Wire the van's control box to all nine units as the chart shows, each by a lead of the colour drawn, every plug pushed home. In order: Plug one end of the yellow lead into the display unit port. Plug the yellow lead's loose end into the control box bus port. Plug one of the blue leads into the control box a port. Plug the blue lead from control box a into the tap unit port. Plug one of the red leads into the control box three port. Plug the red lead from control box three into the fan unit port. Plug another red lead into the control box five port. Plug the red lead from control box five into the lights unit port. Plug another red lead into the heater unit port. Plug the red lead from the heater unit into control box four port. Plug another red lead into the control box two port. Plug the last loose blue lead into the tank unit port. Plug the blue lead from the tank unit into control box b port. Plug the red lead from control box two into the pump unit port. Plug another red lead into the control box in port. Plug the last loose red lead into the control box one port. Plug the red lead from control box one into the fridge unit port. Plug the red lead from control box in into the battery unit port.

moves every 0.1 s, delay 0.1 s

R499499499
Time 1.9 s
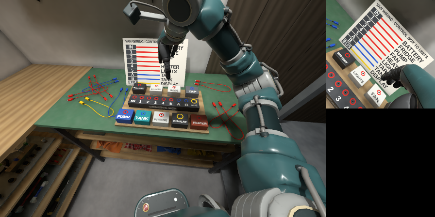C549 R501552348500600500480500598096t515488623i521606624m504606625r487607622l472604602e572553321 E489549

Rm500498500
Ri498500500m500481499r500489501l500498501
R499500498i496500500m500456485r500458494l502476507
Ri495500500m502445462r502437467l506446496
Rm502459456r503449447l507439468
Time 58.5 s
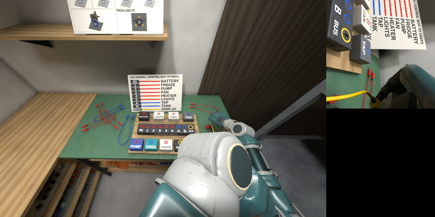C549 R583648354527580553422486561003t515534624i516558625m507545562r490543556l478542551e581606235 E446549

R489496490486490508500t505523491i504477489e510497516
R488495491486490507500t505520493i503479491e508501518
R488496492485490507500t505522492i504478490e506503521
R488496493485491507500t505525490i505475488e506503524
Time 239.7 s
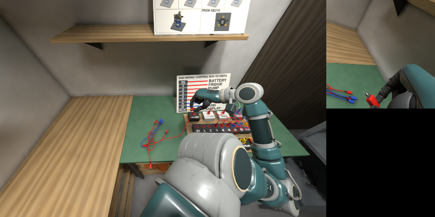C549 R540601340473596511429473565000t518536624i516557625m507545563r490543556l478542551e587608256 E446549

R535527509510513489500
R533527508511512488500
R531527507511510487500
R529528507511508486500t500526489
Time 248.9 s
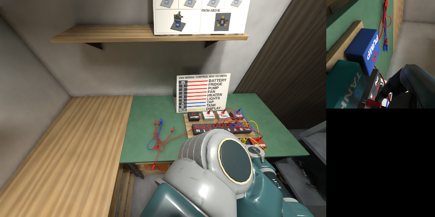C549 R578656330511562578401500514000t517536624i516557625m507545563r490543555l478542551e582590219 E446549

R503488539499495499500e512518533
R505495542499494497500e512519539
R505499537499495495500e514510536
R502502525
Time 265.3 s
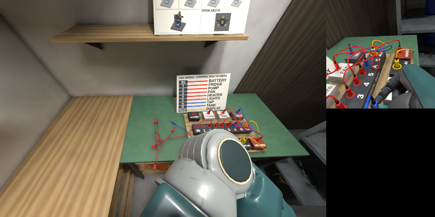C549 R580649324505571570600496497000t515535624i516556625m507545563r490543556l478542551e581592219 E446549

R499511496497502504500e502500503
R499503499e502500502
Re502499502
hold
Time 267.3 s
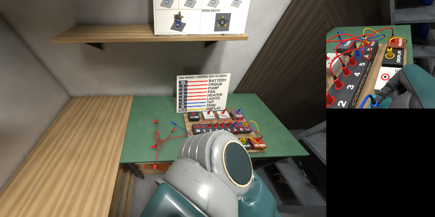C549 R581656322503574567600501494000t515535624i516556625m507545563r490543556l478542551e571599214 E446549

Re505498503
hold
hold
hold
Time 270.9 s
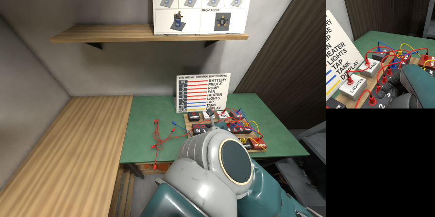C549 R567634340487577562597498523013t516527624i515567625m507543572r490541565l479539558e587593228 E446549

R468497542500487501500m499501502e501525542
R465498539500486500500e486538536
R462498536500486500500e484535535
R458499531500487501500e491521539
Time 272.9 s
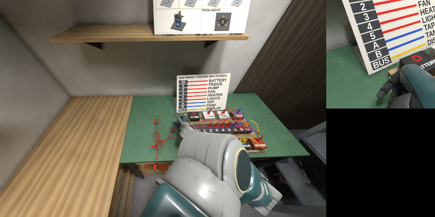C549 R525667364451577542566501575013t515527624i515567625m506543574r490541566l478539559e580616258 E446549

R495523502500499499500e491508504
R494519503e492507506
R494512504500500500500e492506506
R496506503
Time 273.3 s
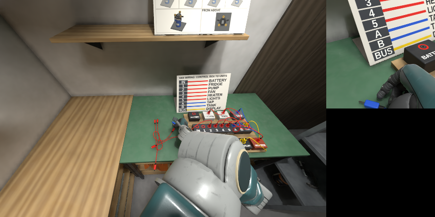C549 R523676366452577542566500576013t515527624i515567625m506543574r490541566l478539559e575620259 E446549

hold
hold
Rt500501500i500497500
R499500499501500500500t499503500i500495500
hold
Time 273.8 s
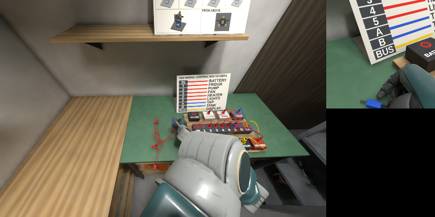C549 R523677366452577542566500575012t516527624i515566626m506543574r490541566l478539559e574621260 E446549

Rt499503501i500494500
Rt500503500i501495500
Rt500504500i501495500
Rt500505500i501494500
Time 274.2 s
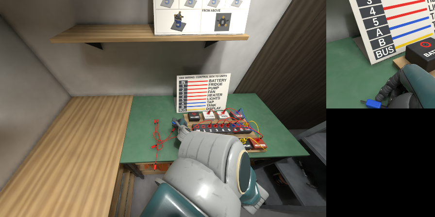C549 R523677366451576542566500575006t516531624i516559626m506543574r490541566l478539559e574621259 E446549

Ri500495500
R499494500t499501499i500498499
R499488500t500511496i502488495m500500499r500500498l500500499
R499481499t502522492i504478491m501500497r500500497l501500497
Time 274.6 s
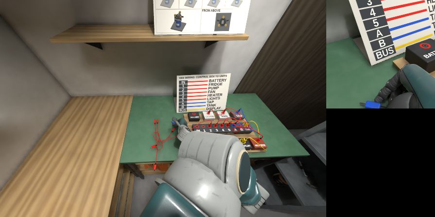C549 R523675366451576542566500575003t515532625i516556626m506543574r490541566l478539559e574621259 E446549

R500479499t501515496i502485495
R499485499m500500497r500500497l501501497
Rm500500497r500500497l501501497e505497505
Rm500500497
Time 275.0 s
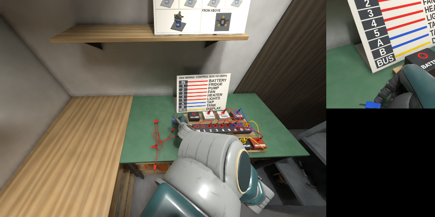C549 R523668366451576543566500575001t515533624i516555626m506543570r490541563l479540556e576619259 E446549

Rm500500497r500500497l500500498
hold
Rm500500497r500500497l500500498
R498500500
R496500500 B499500498
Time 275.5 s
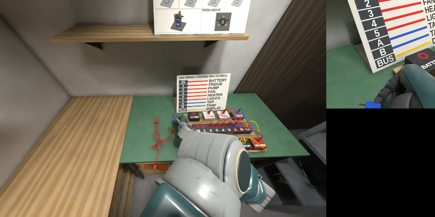C549 R523668366451576543566500575001t515533624i516555626m506544567r490541559l479540553e577618260 E446549

R493500500500499500500t502515496m500501497r499501498l500501499 B499499495
R491500500500498500500 B499499492
R488499500500498500500 B499498490
R484499500500498500500 B498498488
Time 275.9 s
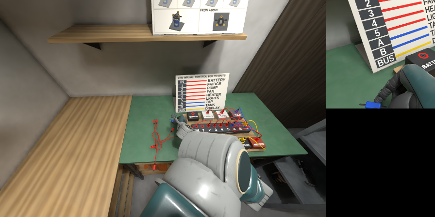C549 R520668366451576542565500576001t515534625i516555626m507545563r490541557l479541552e576619261 E446549

R481499500500497500500r500502499l500501499 B497498486
R480500500500496500500 B497498483
R478500499500496500500 B497498482
R476500499500496500500e493505511 B497497481
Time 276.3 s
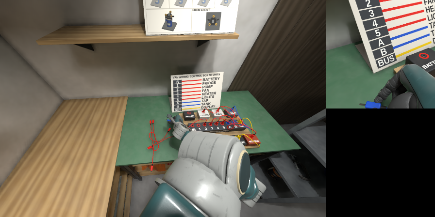C549 R513668367449576540561500579002t515534625i516555626m507545563r490543556l478542551e574622264 E446549

R474499499500496500500e492505512 B497497479
R473500499500495500500e491505511 B497497478
R472500498500495500500e490506511 B497497477
R472499497500495500500e489507510 B496497477
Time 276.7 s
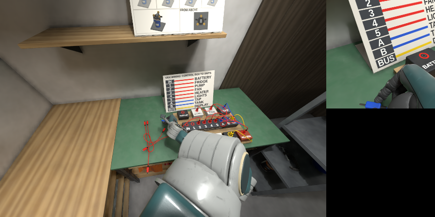C549 R502668366447576536556500583002t515534625i516555626m507545563r490543556l478542551e570624268 E446549

R472499496500495500500e489507510 B496497477
R471499495500495500500e488506510 B496497477
R472500496500496500500e488506510 B497496477
R473500496500496500500 B497496478
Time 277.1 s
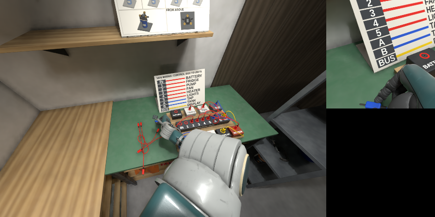C549 R489668365444577532550500587002t515534625i516555626m507545563r490543556l478542551e565627271 E446549

R475500495500495500500 B497497479
R476499494500495500500 B496498480
R478499494500496500500 B497498481
R480499495500497500500 B497498483
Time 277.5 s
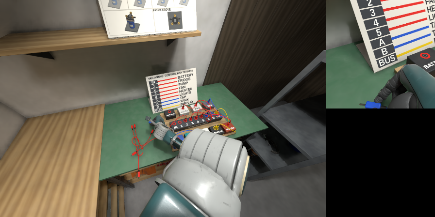C549 R478668363442577528544500590002t515534625i516555626m507545563r490543556l478542550e560630274 E446549

R482500496500497500500 B498498485
R484500496500497500500 B498498487
R487500496500498500500 B498498489
R490499496e497501504 B498498491
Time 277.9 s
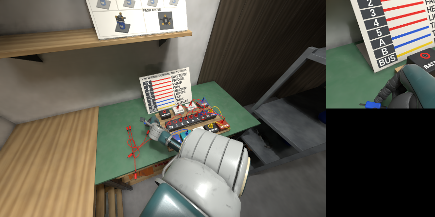C549 R470668361441577525540500592002t515534625i516555626m507545563r490543556l478542550e555632276 E446549

R493499496500499500500e499500504 B499499494
B500500496
R498499499
hold
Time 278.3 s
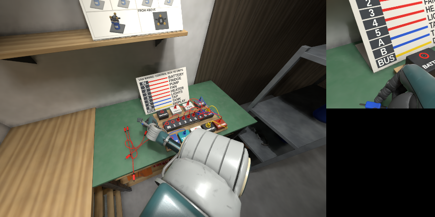C549 R467668360441577524539500592002t515534625i516555626m507545563r490543556l478542550e554632277 E446549

hold
hold
R500487499499499495500
R500473499498497490500
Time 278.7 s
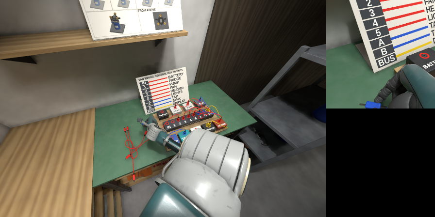C549 R467668360441577524539500592002t515534625i516555626m507545563r490543556l478542550e554632277 E446549

R502463499497494487500t502516495i503484494
R505458499496490486500t502519493i504481492e510486539
R507458499495486487500t502522492i504479491e515480543
R509462499495484489500t503524490i505476489e517477539
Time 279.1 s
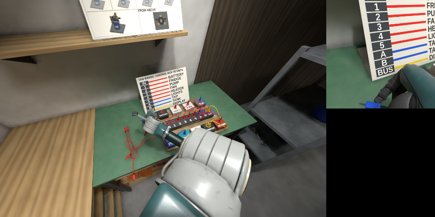C549 R468654360453587517530498595001t515534625i516555626m507545563r490543556l478542550e556629289 E446549

R511464499495483492500t503526489i505473487e520474534
R512466498496482493500t504529487i506471485
R513469497497481494500t504528488
R513470497498481496500t504525490i505474487
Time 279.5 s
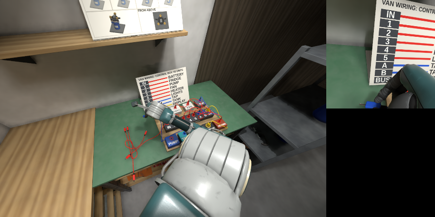C549 R473639359464593500505502600000t514535624i516555626m507545563r490543556l478542550e563618303 E446549

R514471497499481497500t503522491i504477489
R516473497500481497500t502514495i503485494m500501499
R516475497502481497500t502514496i502486495
R516476497503481497500
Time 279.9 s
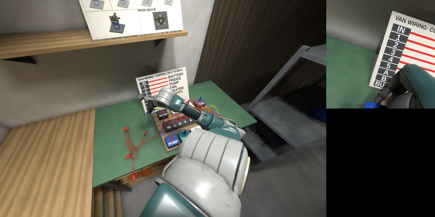C549 R480627358471595489477504597001t514534624i517555626m507545563r490543556l478542550e573607309 E446549

R517478497503481497500
R518480497504481497500
R519481497505481498500
R520482497506482498500
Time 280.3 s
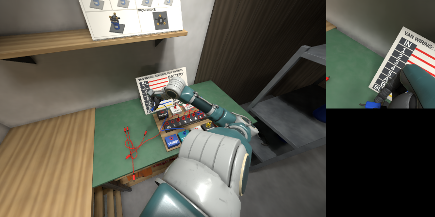C549 R488617357478597487450501587002t514534625i516555626m507546562r490543556l478542550e580600308 E446549

R520484497506482497500
R521485496507482497500
R522486496508483498500
R524486496509483498500
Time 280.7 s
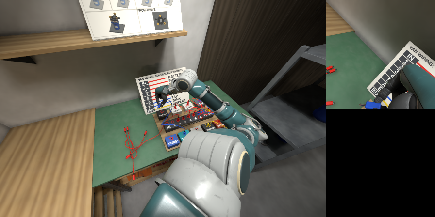C549 R497610356485598491428495570002t514534625i516555626m507546562r490543556l478542550e584598303 E446549

R526487496510484497500
R527488497511485498500t503516495i503484494m500499501
R529490497512485498500t504519493i504481492
R531491497513486498500t504521492i504478491
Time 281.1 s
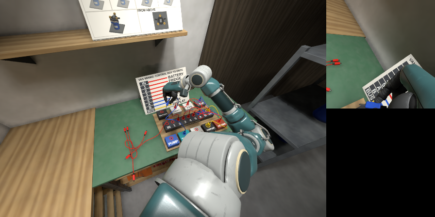C549 R508604356488599503414488549002t514534625i516555626m507545562r490543556l478542550e587600296 E446549

R534493497515488498500t503518494i500481492
R537495498517491499500t506520493i497479490
R540498499518494499500t507518494i501480491
R541501500518497499500t507520492i503479490e496514462
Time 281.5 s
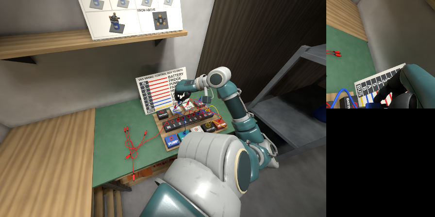C549 R524601356488596524406481530000t513535624i517555626m507545563r490543556l478542550e588605284 E446549

R542504501518501498500t505519493i504481492
R542507503519504498500t503516494i503485494
R543511506518506497500t502516495
R544515508517507496500t501519494i503482493
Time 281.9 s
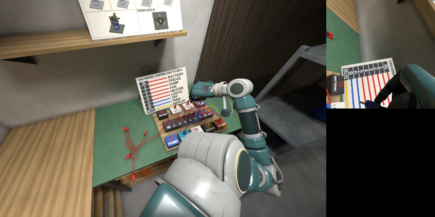C549 R542602358489586550406475524001t517534625i516555626m507545563r490543556l478542550e584612267 E446549

R544520512515506495500t501517495i502484494
R543525515513504494500t501515495i502486495
R539530519509499492500t502516495i503484494
R534535522505495492500t502518493i504481492
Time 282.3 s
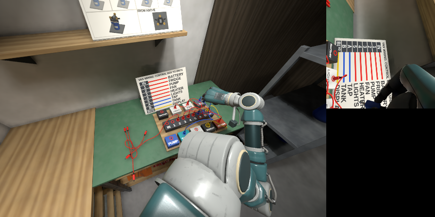C549 R563610364500573569407475526001t516534625i516556626m507545563r490543556l478542550e576619258 E446549

R527537524502489492500t502521492i504478490
R520538523500484493500t502523491i501475488
R514536519499482495500t506525490i497473486
R509534515499481496500t509527488i502471484
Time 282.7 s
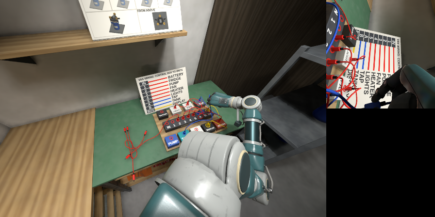C549 R576626373496570571402484510000t512536624i520555626m507545563r490543556l478542550e579617266 E446549

R505533512500481497500t510528488i504471485
R503534511500481497500t509526489i504475487
R501535510501481498500t508524490i504476489
R499533509502482498500t507526489i504474487
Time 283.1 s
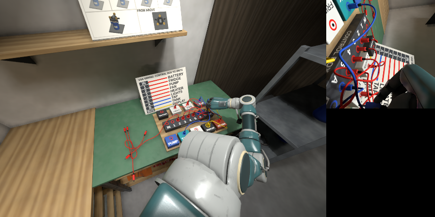C549 R578642379479571568402488481000t514534624i517555626m507545563r490543556l478542550e581613280 E446549

R498524506502487498500t506529488i505472486
R498513503502493498500
R498505500501497499500t501526489i505473487
Rt499518494i503481493m500501499
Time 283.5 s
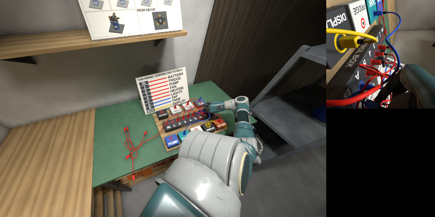C549 R578653382467569564408491462000t518535624i516555626m507545563r490543556l478542550e581610291 E446549

Rt499514496i503485495
R499500500i503484494
Rt500515495i503483494
hold
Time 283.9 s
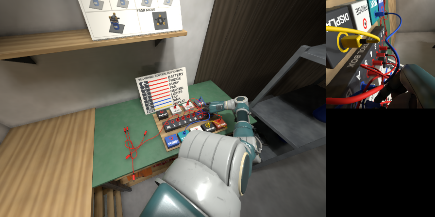C549 R578653382466569564408491461002t516534625i517555626m507546562r490543556l478542550e581609292 E446549

hold
R499499499503500499500
R499500499506500498500
R500503499507500498500
